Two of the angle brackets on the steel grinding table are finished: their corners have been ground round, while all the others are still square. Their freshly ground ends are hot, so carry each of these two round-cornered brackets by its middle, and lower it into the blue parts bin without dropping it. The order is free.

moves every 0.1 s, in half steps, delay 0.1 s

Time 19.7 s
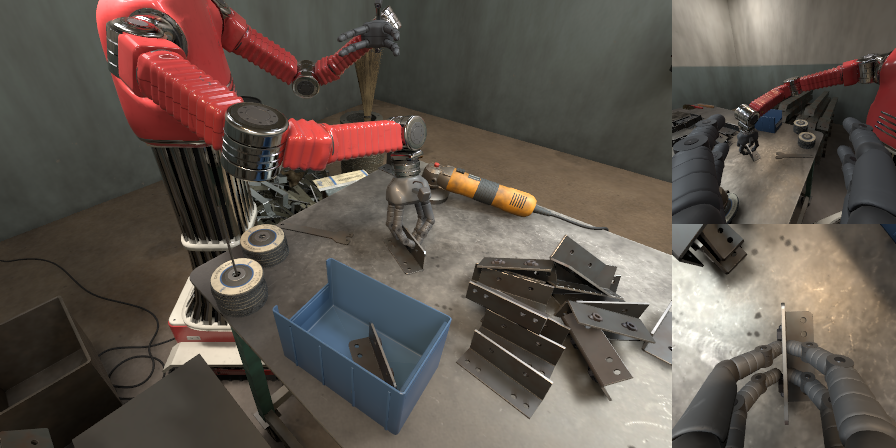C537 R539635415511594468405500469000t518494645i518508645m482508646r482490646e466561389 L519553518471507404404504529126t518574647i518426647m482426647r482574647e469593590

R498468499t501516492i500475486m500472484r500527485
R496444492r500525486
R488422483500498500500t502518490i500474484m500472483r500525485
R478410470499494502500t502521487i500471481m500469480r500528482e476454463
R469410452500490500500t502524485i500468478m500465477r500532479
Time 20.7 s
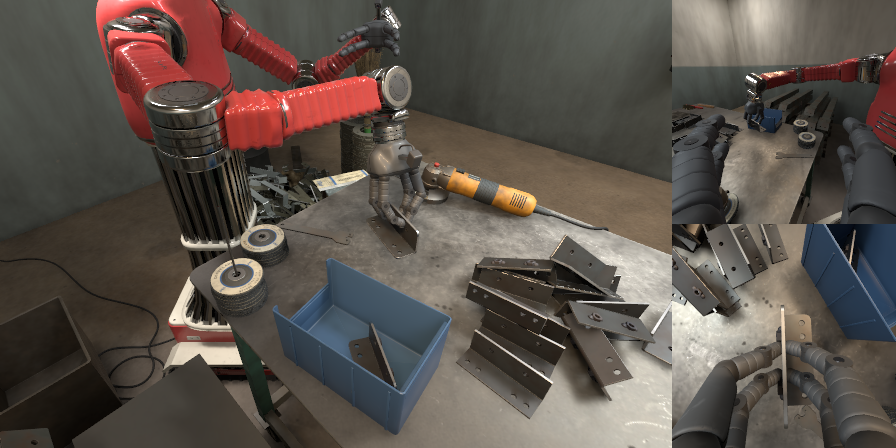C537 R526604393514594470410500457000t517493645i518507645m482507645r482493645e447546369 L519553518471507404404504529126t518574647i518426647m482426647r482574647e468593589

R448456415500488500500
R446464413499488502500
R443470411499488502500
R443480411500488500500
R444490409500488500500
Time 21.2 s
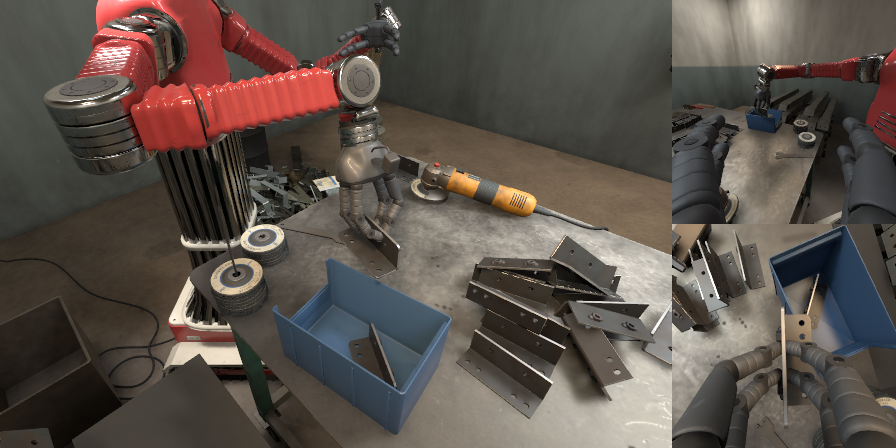C537 R513596373517594471415500448000t517493645i518507645m482507645r482493645e429541361 L519553517471507404404504529126t518574647i518426647m482426647r482574647e468593589

R446498411500488500500
R448504417499490502500t503525484i499466476m499465475r499533477
R457506429499492502500i499466476m499465475r499533477
R468504447500492500500i499466476m499465475r499533477
R479500468i499466476m499465476r499533478
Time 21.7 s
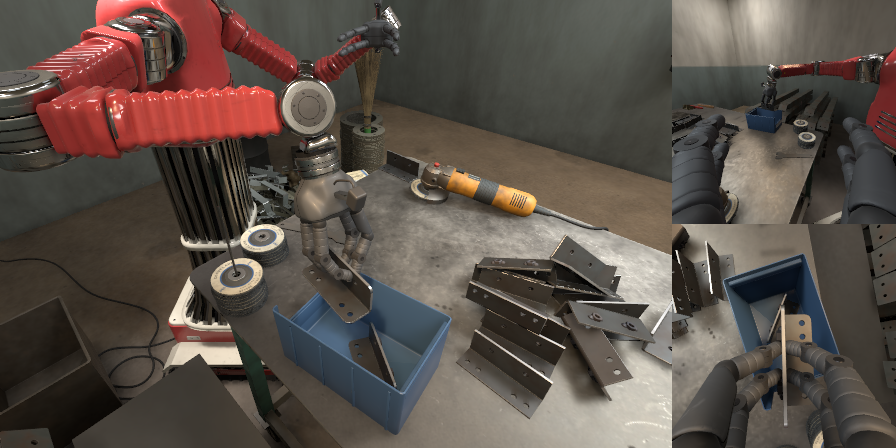C537 R501597352520594473420500440000t517493645i518507645m482506645r482492645e409538357 L519553517471507404404504529126t518574647i518426647m482426647r482574647e468593589

R490498487i499466476m499465476r499533478
Ri499466476m499465476r499533478
Ri499466476m499465476r498533478
Ri498466476m498465476r498533478
R500506500i498466476m498465476r498533478
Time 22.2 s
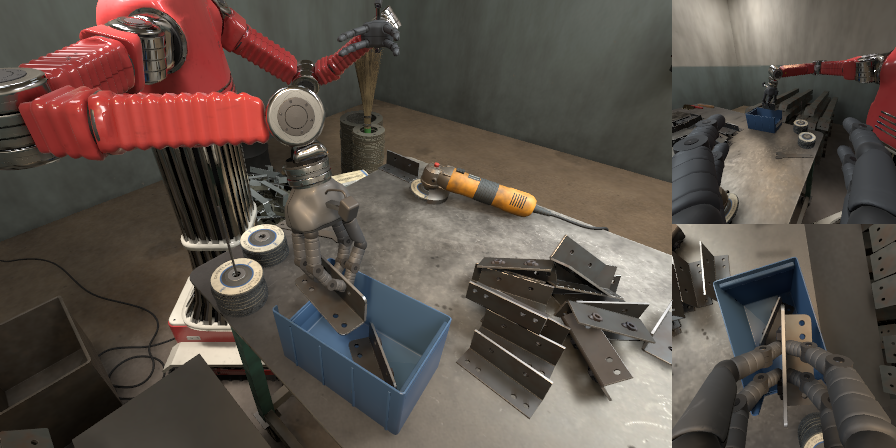C537 R499598349520594473421500439000t517493645i518507645m482506645r482492645e405537357 L519553517471507404404504529126t518574647i518426647m482426647r482574647e468593590

R500524500498500499500i498466476m498465476r498533478
R500552500497498497500i498466476m498465476r498533478
R499580502494498495500i498466476m498465476r498533478
R499594502494498495500i498466476m498465476r498533478
R499600502495500496500i498466476m498465476r498533478
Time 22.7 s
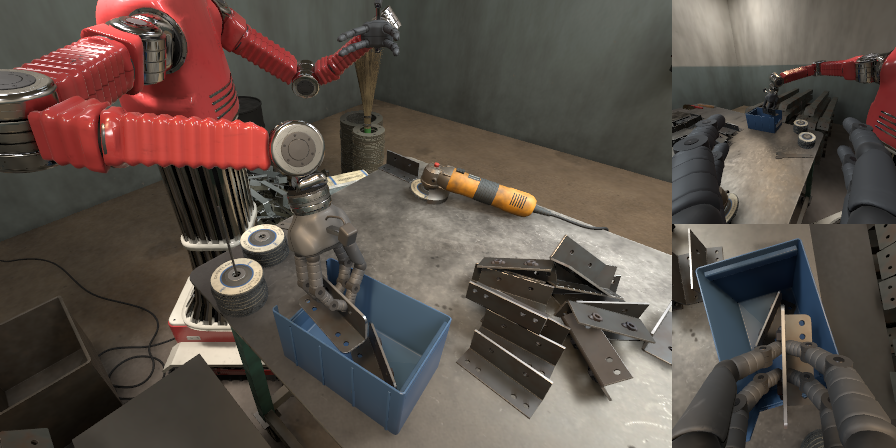C537 R499614349523593471421500438000t517493645i518507645m482506645r482492645e406539357 L519553517472507404404504529126t518574647i518426647m482426647r482574647e468593590

R499588502497500497500i498466476m498465476r498533478
R499566502i498466476m498465476r498533478
R499546502i498466476m498465476r498533478
R499534502i498466476m498465476r498533478
R500522500t502513493i499481490m499481490r499518491
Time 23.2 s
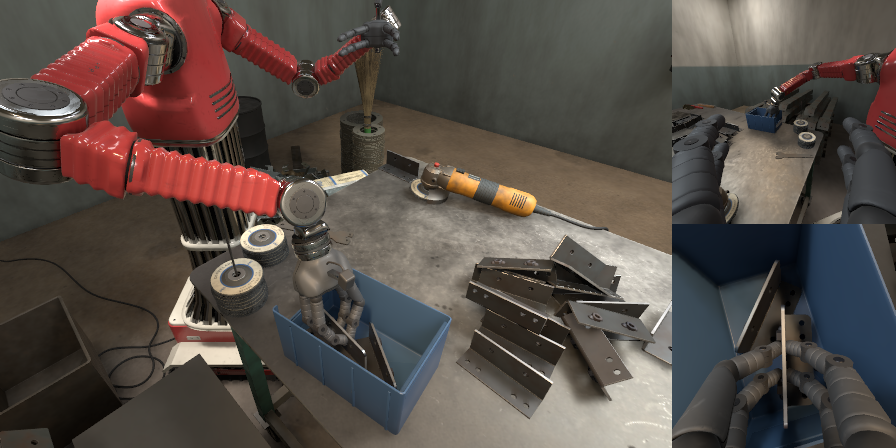C537 R499632349524592469421500438000t517493645i518507645m482506645r482492645e411542357 L519553517472507404404504529126t518574647i518426647m482426647r482574647e468593590

Rt500499500i500499500m500499500r500501500
Ri500501500m500501500r500499500
hold
Rt501500500i500501499m500500499r500500499
Rt501499500r500500499
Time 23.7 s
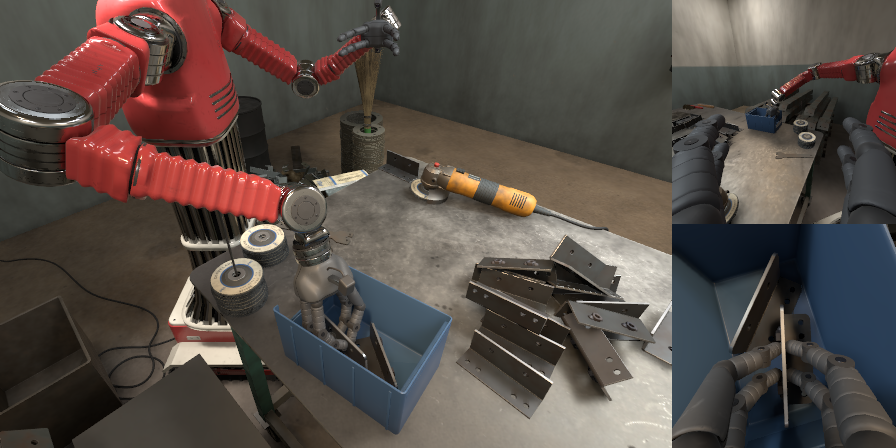C537 R499633349524592469421500438001t516491645i518509645m482509646r482490646e411543357 L519553518471507404404504529126t518574647i518426647m482426647r482574647e468593590

Rt501494500i500505500m500504500r500496499
Rt502488501i500509501m500511501r500491500
Rt502487501i500509501r500489500
Rt502490501i500506501m500507501
Rt501498501r500497501
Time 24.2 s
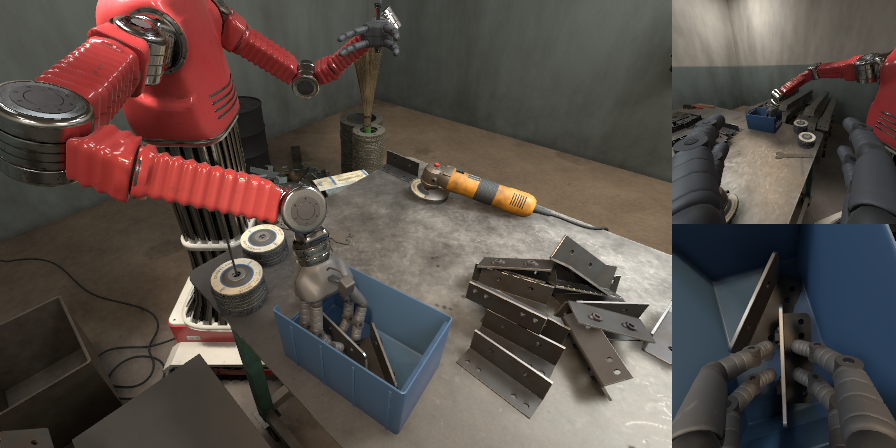C537 R499633349524592469421500438021t518480646i518517646m482518646r482481646e412543357 L519553518471507404404504529126t518574647i518426647m482426647r482574647e468593590

Rt500502500r500500501
Rt500503500i500501500
Rr500501500
Rr500501500
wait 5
R501500498
hold
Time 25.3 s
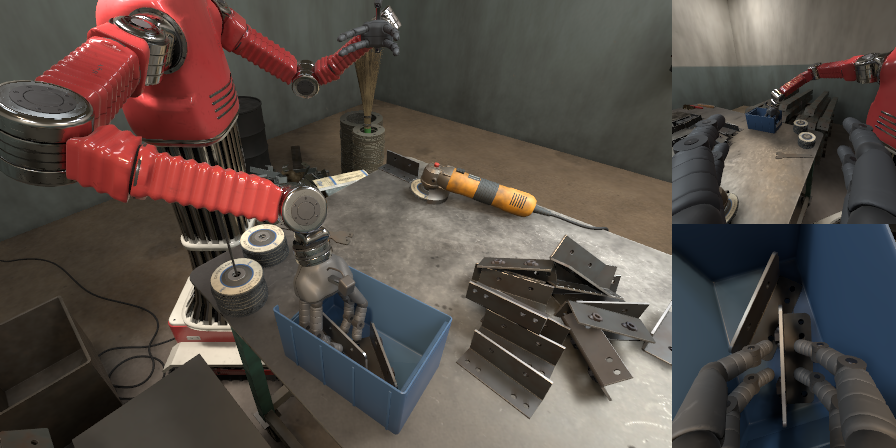C537 R499633349524592469421500438022t519481646i518519646m482519647r482480647e412543357 L519553518471507404404504529126t518574647i518426647m482426647r482574647e468593590

hold
hold
R500482500
R500464500
R500440500
R499424502t500498500i500503500m500503500r500498500
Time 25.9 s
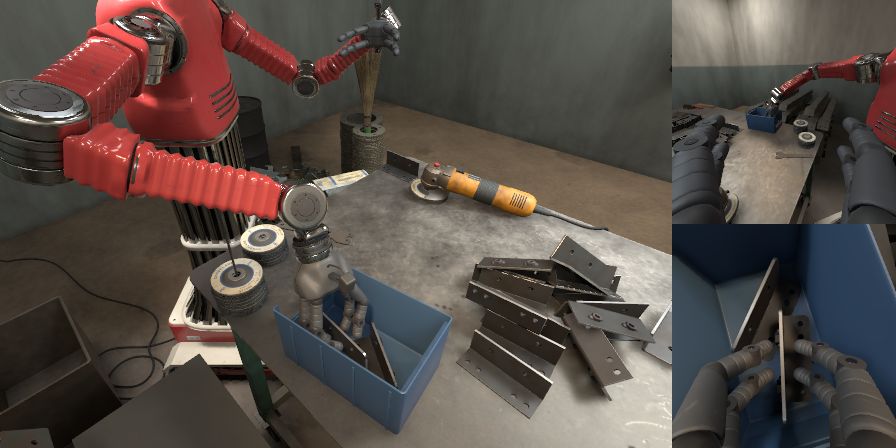C537 R499630349524592469421500438022t519481646i518519646m482519647r482480647e411542357 L519553517471507404404504529126t518574647i518426647m482426647r482574647e468593590

R500408500t500494500i500506500m500506500r500494500
R497404503t500491500i500509500m500509500r500491500
R493402505t500489500i500511500m500511500r500489500
R492398509t500489500i500512500m500512500r500489500e478492498
R486402514t500489500i500512500m500512500r500488500e481496498
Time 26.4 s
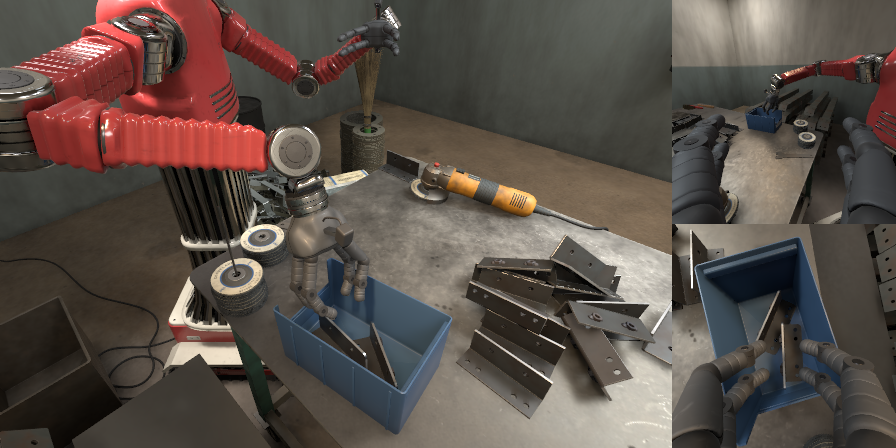C537 R498605350524592469421500438043t519470646i518529646m482529647r482471647e403537357 L519553518471507404404504529126t518574647i518426647m482426647r482574647e469593590

R482404519t500489500i500512500m500512500r500488500e481494498
R478410521t500489500i500512500m500512500r500488500e481494498
R477420522t500489500i500512500m500512500r500488500
R482440519t500489500i500512500m500512500r500488500
R490458512t500489500i500512500m500512499r500488499
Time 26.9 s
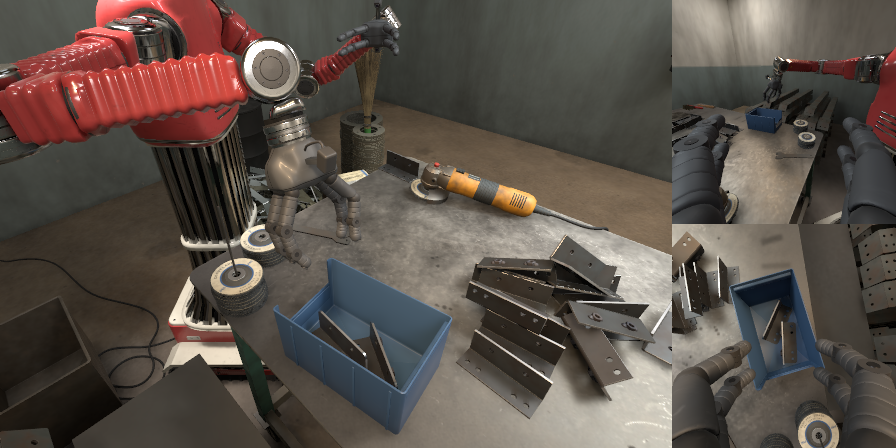C537 R493582355525592469421500438078t519453646i518547647m482547647r482453647e399536357 L519553518471507404404504529126t518574647i518426647m482426647r482574647e468593590

R495478506t500489500i500512500m500512499r500488499
Rt500489500i500512500m500512500r500488500
Rt500489500i500511500m500512500r500488500
R500498500t500491501i500511500m500511500r500489500
Rt500491501i500511500m500511500r500490500
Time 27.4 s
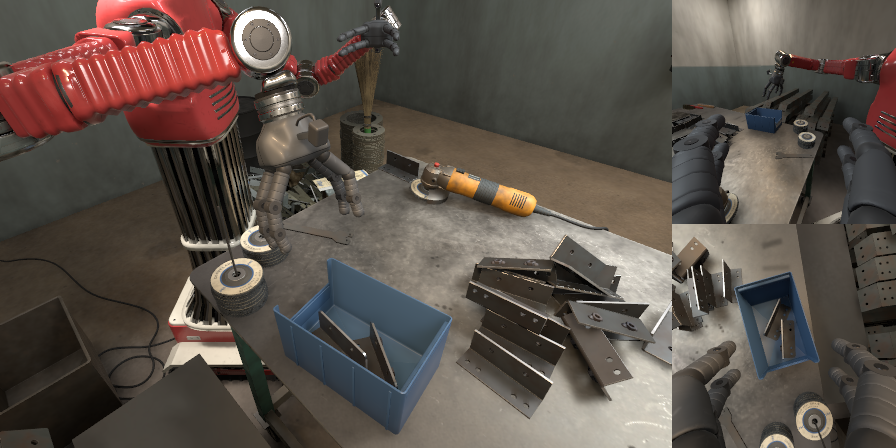C537 R492578356524592469421500438113t519435647i518565647m482565647r482435647e399535357 L519553518471507404404504529126t518574647i518426647m482426647r482574647e468593590

Rt500495501m500507500r500493500
Rt500495499
hold
hold
hold
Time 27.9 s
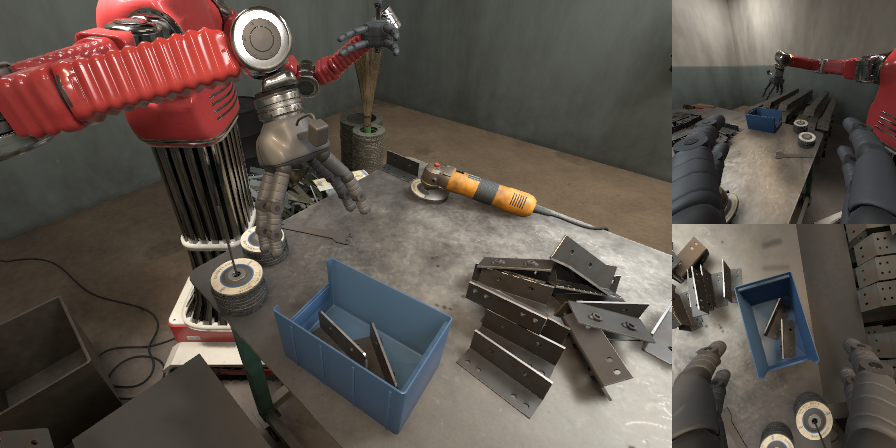C537 R492578356524592469421500438126t519427647i518574647m482574646r482426647e399535357 L519553518471507404404504529126t518574647i518426647m482426647r482574647e468593590

hold
hold
hold
hold
hold
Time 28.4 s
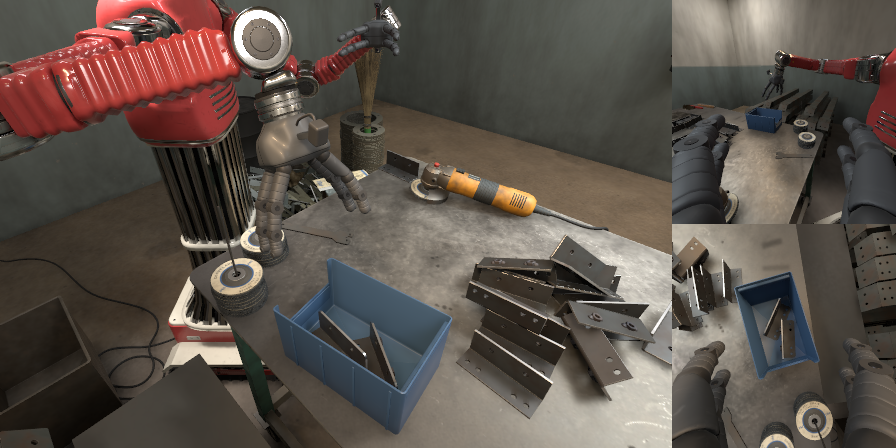C537 R492578356524592469421500438126t519426646i518574647m482574646r482426647e399535357 L519553518471507404404504529126t518574647i518426647m482426647r482574647e468593590

hold
hold
hold
hold
hold
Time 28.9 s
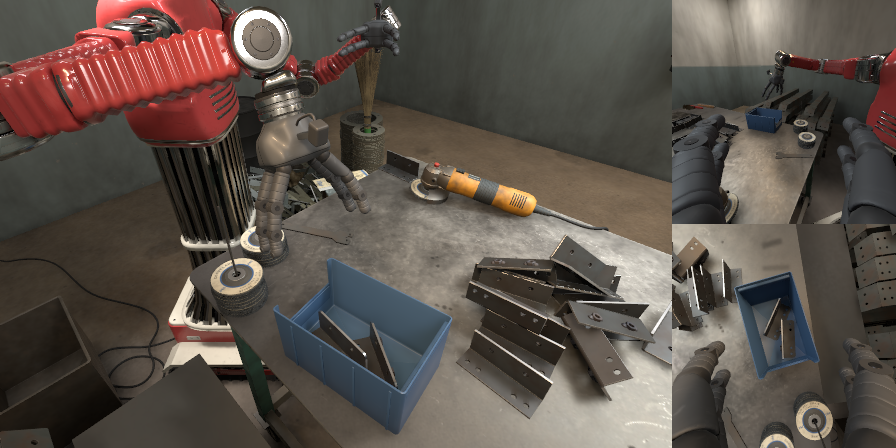C537 R492578356524592469421500438126t519426646i518574647m482574646r482426647e399535357 L519553518471507404404504529126t518574647i518426647m482426647r482574647e468593590

done
